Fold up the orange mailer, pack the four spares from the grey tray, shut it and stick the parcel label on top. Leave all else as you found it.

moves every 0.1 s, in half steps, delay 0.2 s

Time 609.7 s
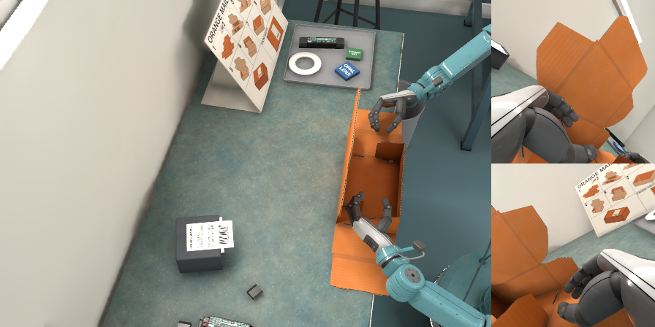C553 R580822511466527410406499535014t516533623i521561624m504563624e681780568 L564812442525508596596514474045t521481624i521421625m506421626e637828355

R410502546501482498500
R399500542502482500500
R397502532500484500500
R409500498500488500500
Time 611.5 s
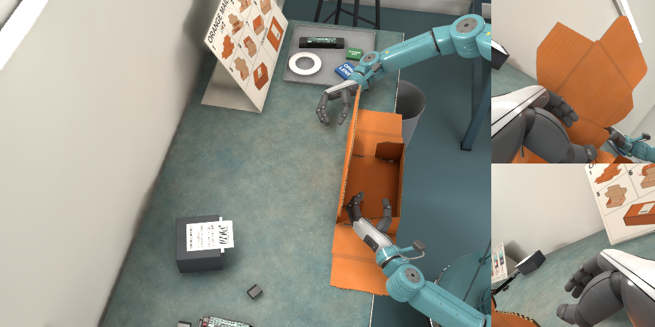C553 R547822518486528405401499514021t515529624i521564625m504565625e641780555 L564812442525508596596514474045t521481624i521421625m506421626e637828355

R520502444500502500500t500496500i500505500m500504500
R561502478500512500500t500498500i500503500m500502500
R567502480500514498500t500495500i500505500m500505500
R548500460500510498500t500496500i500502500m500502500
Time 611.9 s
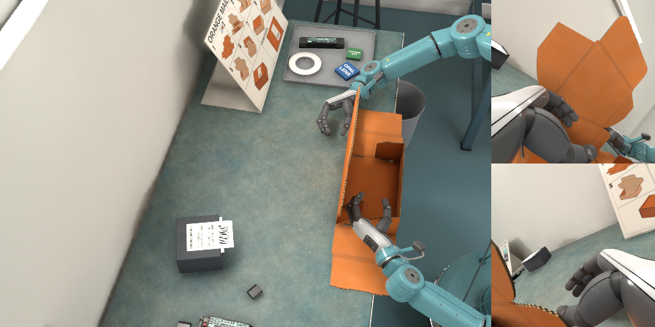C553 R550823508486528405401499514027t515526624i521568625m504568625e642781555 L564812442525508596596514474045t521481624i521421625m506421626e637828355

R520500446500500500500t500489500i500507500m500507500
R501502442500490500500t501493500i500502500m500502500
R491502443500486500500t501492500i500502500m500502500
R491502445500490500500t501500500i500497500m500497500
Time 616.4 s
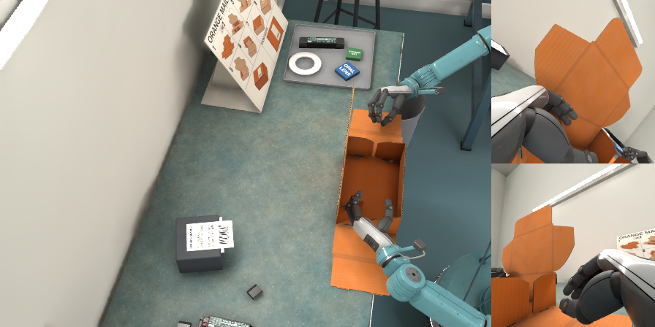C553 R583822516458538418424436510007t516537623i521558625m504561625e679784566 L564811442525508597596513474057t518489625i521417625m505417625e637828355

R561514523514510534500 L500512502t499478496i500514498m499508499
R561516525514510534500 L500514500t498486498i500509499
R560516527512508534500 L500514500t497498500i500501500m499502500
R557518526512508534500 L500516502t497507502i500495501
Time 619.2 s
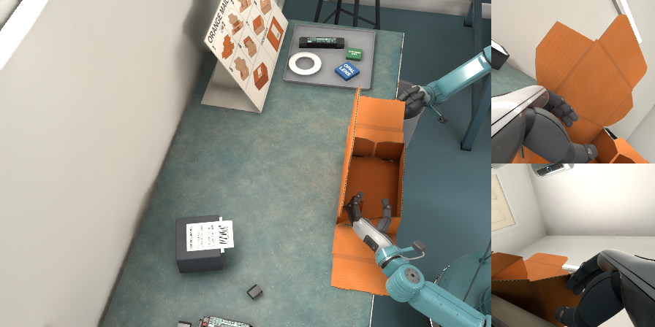C553 R594822525422509439498401488031t515525624i521569625m504571625e681796561 L564812441525508596596514474045t522481625i521421625m506421626e637828355

R462456462503488497500t500497500i500503500m500505500
R465462457503488497500t500494500i500507500m500505500
R467466454503488497500t500496500m500499500
R468474458501490498500t501494500i500509500m500501500
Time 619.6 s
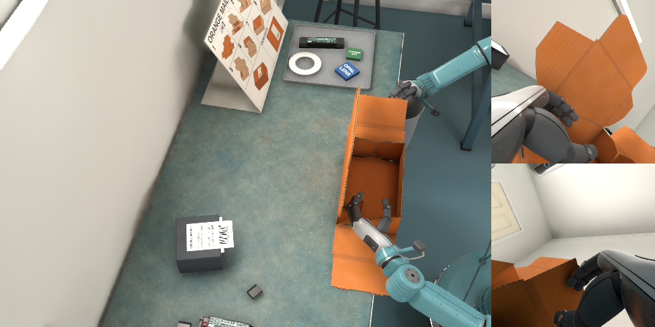C553 R586812518428513432497401485042t515520624i521574625m504580625e678792563 L564812442525508596596514474045t522481625i521421625m506421626e637828355

R471480462502492500500
R475484456506496499500i501506500m500501500
R477486446510498498500t500499500
R476490442518498496500i501502500
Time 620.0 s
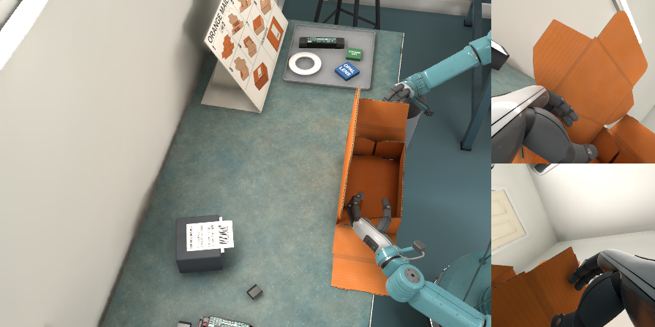C553 R580806509432515428497402483053t515514624i520582625m504581625e673792562 L564812441525508597596514474046t522481625i521421625m506420626e637828355

R475496446525498494500t500497500i501504500m500503500
R475510454533498492500t500494500i501508500m500506500
R475520463537498491500t500497500i501505500m500503500
R477526470538494487500t500496500i501507500m500504500
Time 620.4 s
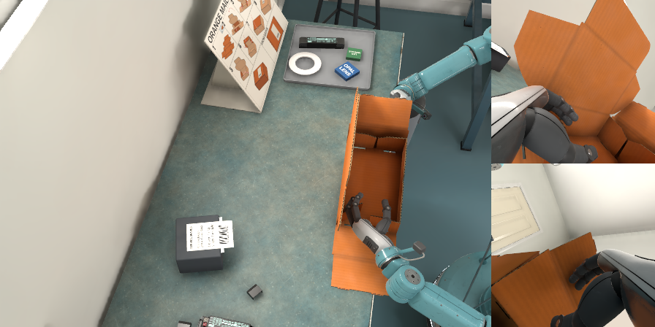C553 R576805498434527430494405469056t515512624i521583625m504582625e669792562 L564812441524509597596515475048t521483625i521421625m507418626e637828355

R480526474542490484500t500499500i502503501m500501500 L506520509503502495500
R483528471543490484500i503499501
R487528470542494486500t500504500i504495501m500497500
R491528471542496488500i504488501m500496500
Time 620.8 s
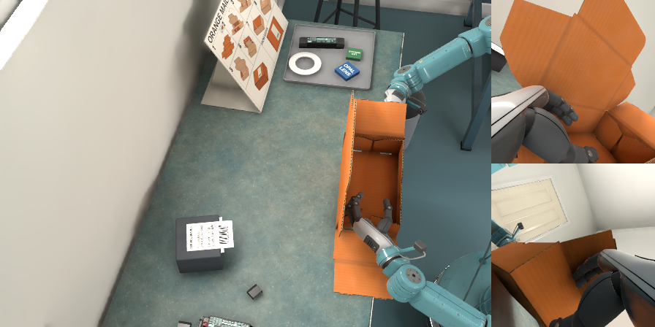C553 R572809495440549437489417446067t515508624i518595624m504586625e664786563 L564812441524509597596515475050t521485625i521421625m506418626e637828355

R494526473545498490500t500506500i504496501m501499500
R492520473544500494500t501517499i503494501m501496500
R492518475541504499500t501522497i502495500m501493499 Lt494497499i500501500
R492518475539504501500t502529494i502489499m500490498
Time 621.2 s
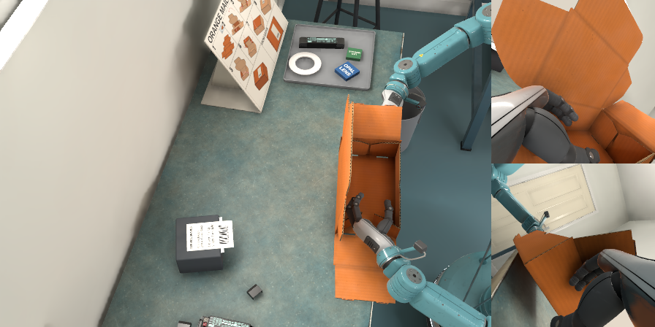C553 R570813493444568453484435425051t515513624i518578625m504580625e660778565 L564812441524510597596515475052t522487625i521421625m506419626e637828354

R493516477542504503500t501521494i502491498m500491498
R493514479542502503500t499488503i501505502m500504502
R494516483542502503500t498484505i502505503m501504503
R494520485542502503500i501504502 Lt493499500
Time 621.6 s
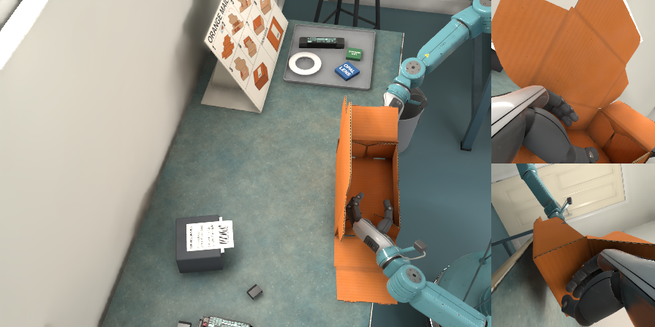C553 R568815492440576474482456412007t517542619i520564623m503564623e655767565 L564812441524510597596515475050t522485624i521422625m505419626e637828354

R494520485544502502500t499499501i501499500m502499501
R496520484542502503500t500502500i500498499 Li500499500
R497518488540502503500t501509499i500494499m501500500
R499514488534500498500t502518495i499488497m501498499
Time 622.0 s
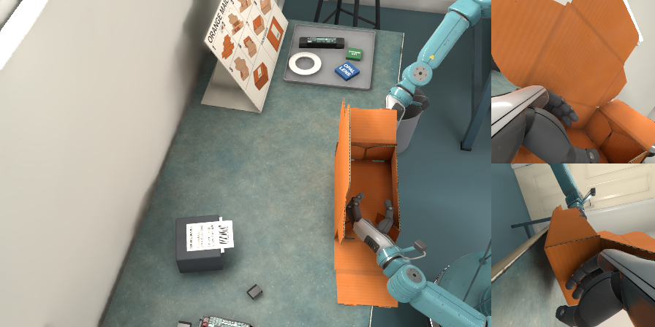C553 R567817493436577494481476405024t515527624i521568625m503562625e647751562 L564812441524510597596514475051t522487624i521422625m505419626e637827354

R500510490532500495500t502520494i499487497m501498499e451420441 Lt493497500i500501500
R502506489525500494500t502522491i499485495m501496498e462440449
R502506489519500494500t502517493i500488496m501497499e473454463 Lt493496500
Rt501510496i500491497m500499500e479470472 Lt493497500
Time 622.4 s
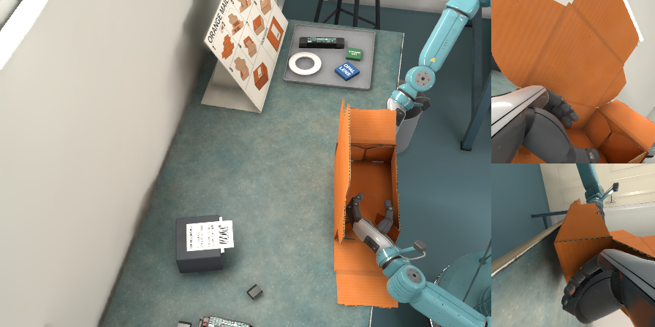C553 R567818494435576508480493402000t517545620i520556623m504555622e640738555 L564812440524510597596514475051t522487624i521421625m505419626e637827353

Rt500502500i500495499m500502502
Rt498485505i500505503m500510505 Lt493498500i500499500
Rm500511504
R498502492506500499500t499492503i500503502m500506503 Lt493499500
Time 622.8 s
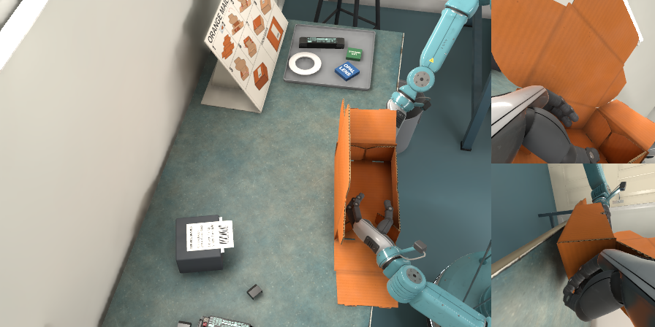C553 R567819494436576511480498402000t516546620i521556624m504552623e638735552 L564812440524510597596514475051t522486624i521422625m505419626e637827353

R496500491512500497500t501500500i500499500m500502501e482474473
R496498491518500496500t501506498i500496498m500499500e478468466 Lt493498500
R498498490515500494500t501510497i500493497m500498499e481472470 Lt493496500i500501501
R498498492t501510498i500494498 Lt494495499i500502500m499502499
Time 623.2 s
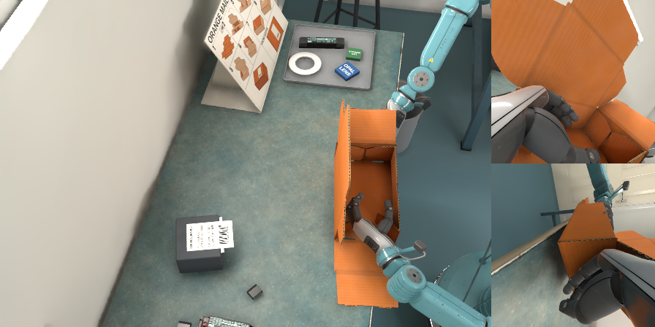C553 R567818494436576514480502402006t515536624i521559626m504554625e637734551 L564812440524510597596514475052t522487624i521421625m505419626e637827353

R498504492t500503499i500498499m500502500 Lt494494500
R498514492t500495502i500503501m500505501 Lt493496500
R498524492t499491502i500505501m500508501 Lt493498500i500499500
R498528490m500509502 L502522510t493499500
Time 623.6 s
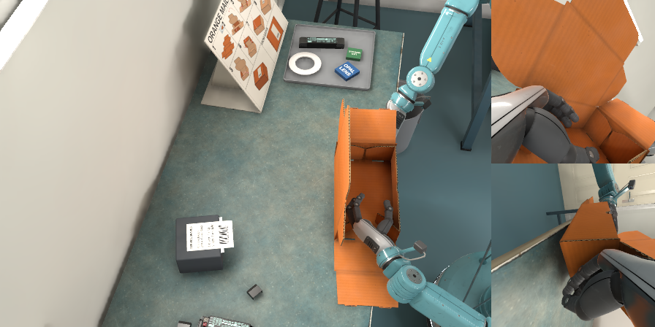C553 R567818494437576517481506402000t516543622i521555624m504552623e636731550 L564812440524510597596514475048t522485624i521423625m505421625e637827353

R499530488t500495501m500510503 Lm499500501
R501528485t500502501i500499501m500504504 Lt493500500i500499500
R501520487t500505500i500497500m500499502 Lm499500500
R501512487t500506500i500496500m500497501
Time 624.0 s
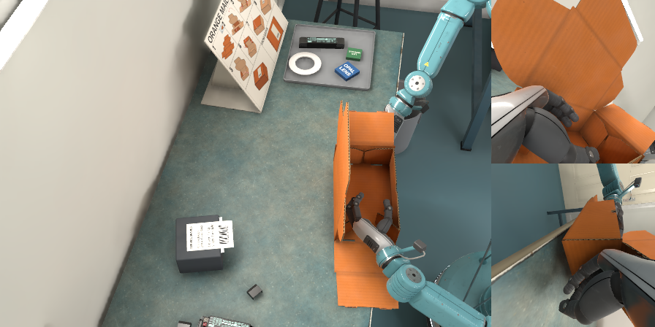C553 R566824495437576517480505402007t515535624i521559625m504554624e635736551 L564812441524510597596514475049t522485625i521422625m505420625e637827354

Rt500506500i500495500m500496500
Ri500496500
Ri500495500 Li500499500
Rt501508497i500495498m500497498
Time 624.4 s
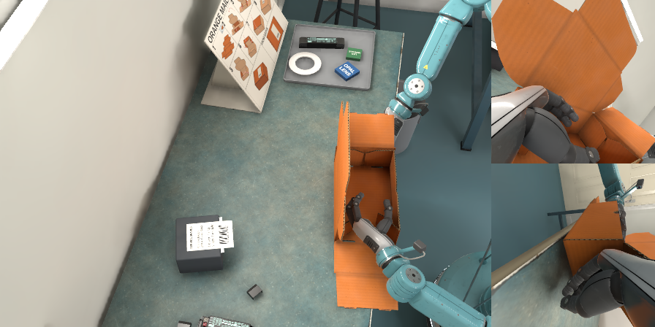C553 R567825494437576516481505402000t515541625i521555626m504552626e634739551 L564812441524510597596514475050t522486625i521421625m505420625e637828354

Rt502518492i499489495m500493496
Rt502521491i499488494
Rt502512496i499492497m501496499
Rt501503499i499498499m501499500
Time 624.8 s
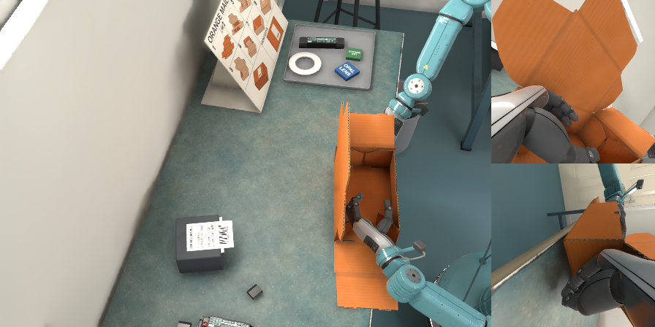C553 R567825494437576515482505402000t515545623i522552625m504549625e634739551 L564812441524510597596514475050t522486625i521421625m505420625e637828354

R498504490t501501500i499499500m501500500
R498512490t500501499
R498520490i500498499m500499499
R498518490
R500514490
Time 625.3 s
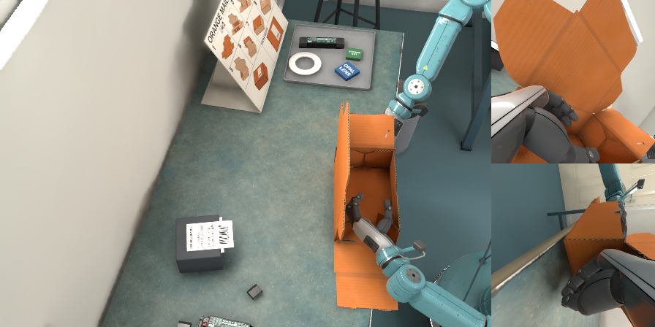C553 R567827494437576515481504402000t515544624i521554626m504550625e634740552 L564812441524510597596514475050t522486625i521421625m505420625e637828354

R500510490
R500510490
R500512492
R500516492i500499500
